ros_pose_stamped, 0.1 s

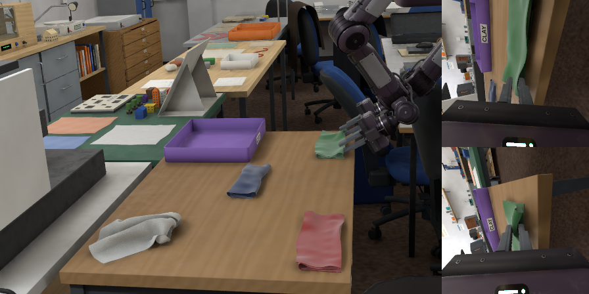R 283 -128 26, 87 0 -48, -48 3 -87, 12. L 282 51 27, 87 -1 -49, -49 2 -87, 12. Base. Camera 247 1963 618, 21 -94 -29, -98 -19 -7
right_pose: {position: {x: 0.2834, y: -0.1277, z: 0.0257}, orientation: {x: -0.599, y: 0.619, z: -0.354, w: 0.364}}
right_gripper: {position: 0.0122}
left_pose: {position: {x: 0.2818, y: 0.0513, z: 0.0265}, orientation: {x: -0.601, y: 0.619, z: -0.358, w: 0.358}}
left_gripper: {position: 0.0116}
base: {forward: 0.0000, left: 0.0000, turn_left: 0.000}

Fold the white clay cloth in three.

right_pose: {position: {x: 0.2708, y: -0.1268, z: 0.0327}, orientation: {x: -0.600, y: 0.619, z: -0.353, w: 0.364}}
left_pose: {position: {x: 0.2680, y: 0.0521, z: 0.0325}, orientation: {x: -0.600, y: 0.619, z: -0.358, w: 0.358}}
base: {forward: -0.0001, left: 0.0001, turn_left: 0.000}
